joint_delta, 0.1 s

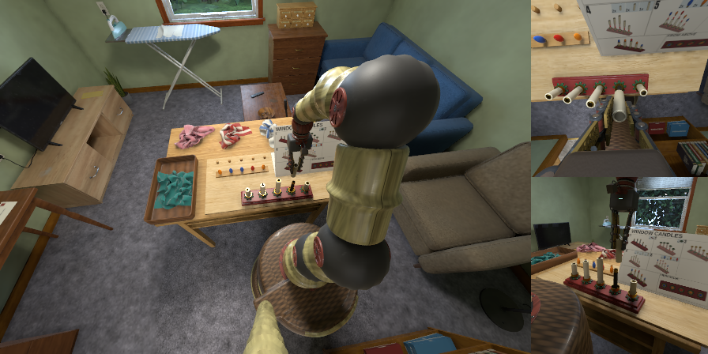R joints 26 -5 32 108 -1 54 -5, 389 -176 245, -15 5 -99, -34 -94 0, 23. Torso joints 249. Camera 36 159 925, 46 -24 -85, -45 -89 0

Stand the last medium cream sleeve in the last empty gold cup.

R501492503510500494499490
